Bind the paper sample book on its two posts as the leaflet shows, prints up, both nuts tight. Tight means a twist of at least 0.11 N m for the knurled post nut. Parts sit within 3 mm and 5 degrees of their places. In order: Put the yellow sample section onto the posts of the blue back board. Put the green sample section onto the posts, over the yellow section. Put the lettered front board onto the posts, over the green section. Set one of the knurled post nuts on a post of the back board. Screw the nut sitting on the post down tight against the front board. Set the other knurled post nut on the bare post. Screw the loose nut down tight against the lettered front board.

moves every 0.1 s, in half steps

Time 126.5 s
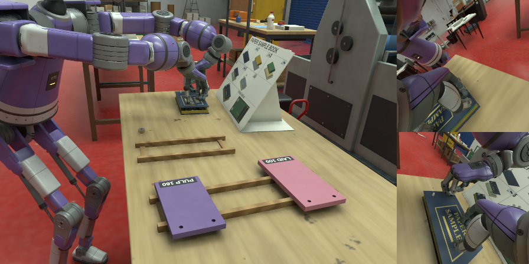C525 R500597539500600500566500575044t515517625i521576626m504577625r488578622e443540459 L502597573500600500598500483007t524463623i523442623m505439624r490459558e465532599

Ri500502500m500501500 L501498496500566502500t494483494i499506499m500508497
L499498494500528500500t494486495r500499499
L499498494500506500500t493488496i500504499m501507497
Lt492492497i500502499m501505498r500499499
R500510498t501501499 Lt494495498i500501499r500499499
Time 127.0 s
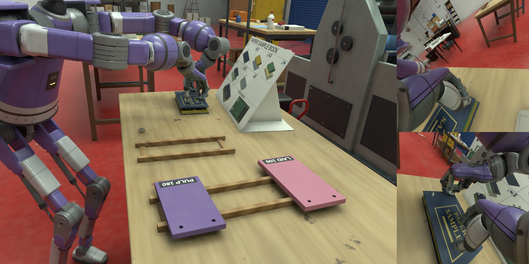C525 R500597539500600500566500575045t515517625i521576625m504577625r488578622e443540459 L502597573499600500589501455002t526459622i523444624m506440624r490458556e466532598

R500500498i500503499 Lt494500499i500498500m500501499r500500501
R499486496m500501500 Lt492510502i500491502m500494501r500501505
R495466477500506500500t500499500i500502500 Lt491518503i501486502m500489501r500502508
R487450453500514500500i500499501 L500498500t491518502i501487501m500489501r500500507
R479460426500520500500m500499500 L500486500t494514501r500501505
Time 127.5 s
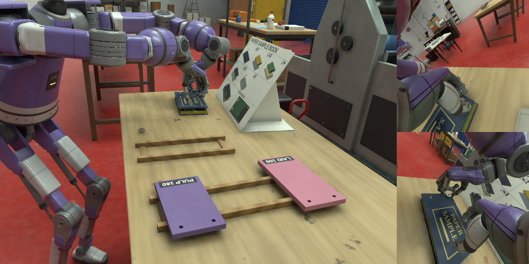C525 R499591534500600500570500572046t515517624i521578625m504578625r488578622e442536453 L502597573499600500589501455029t517474624i524431625m506430625r490459563e466532598

R476478409500524500500 L499474496500496498500t497505500i500497500m500498500r500501503
R475488399500528502500 L488464472500482500500e498480500
R473490399500530502500 L474460445500464500500t500499500e501480496
R471492400500528500500 L462474421500446500500e503492494
R471492400498526500500 L455494410500436500500e500504500
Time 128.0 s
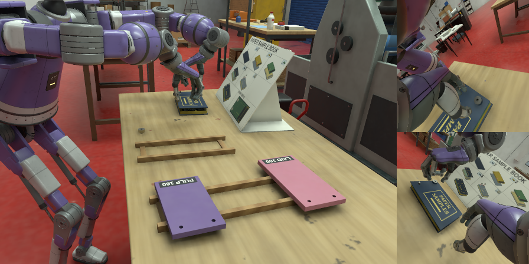C525 R492587509500600500585500553045t515517624i521577626m504577625r488578622e433531431 L497589563500600500597500477036t515479624i524428625m506428625r490460566e466528597

R473490399498528502500 L453502402500430500500e500506502
R473492401500528502500 L453504402500430502500e497506506
R473490399500528502500 L451504401498430502500e497502508
R473490399500528502500 L451506399498430500500e494500511
R473490401500528502500 L451504399498428500500
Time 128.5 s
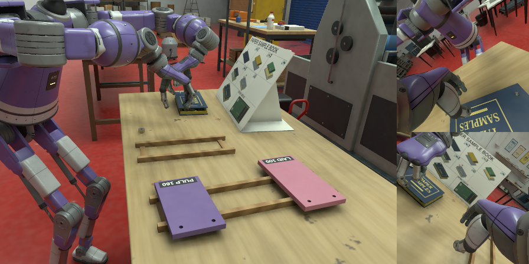C525 R485584481500600500596500529045t515517624i521577626m504577625r488578622e418529413 L485589536500600501592499539036t515479624i524428625m506428625r490460566e465529598

R473492403498526500500 L453504400498430500500
R474492405498526500500 L453504400498430500500e497494506
R477492413500524500500 L453504400498430500500e500484498
R482494432500518502500 L451504399498428500500e507480483
R490496460500512502500 L455504402498432500500e511466471
